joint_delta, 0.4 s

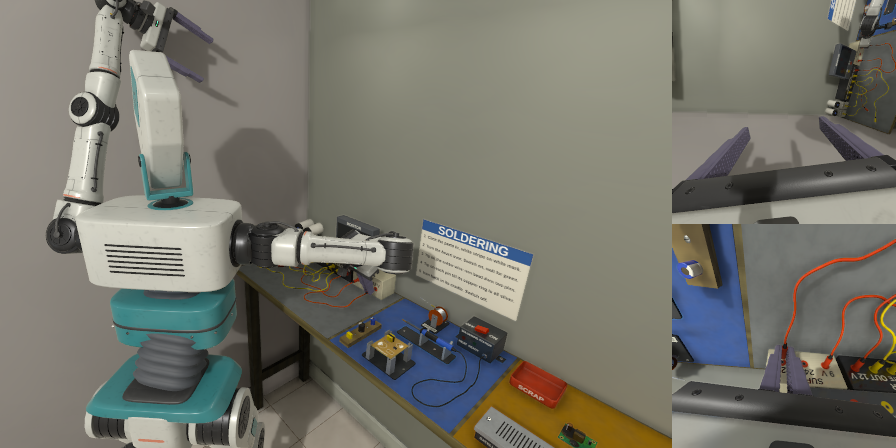R joints 89 94 -107 117 -126 64 -99, 407 -530 850, 35 -29 -89, 72 69 6, 10. L joints 157 -7 100 8 121 100 -90, 452 41 1616, 62 -64 -45, -51 10 -85, 128. Torso joints 347. Base. Camera -722 -426 1516, 94 2 -34, 4 -100 4

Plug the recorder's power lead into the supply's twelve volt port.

R498497500490502490492490 B500500500
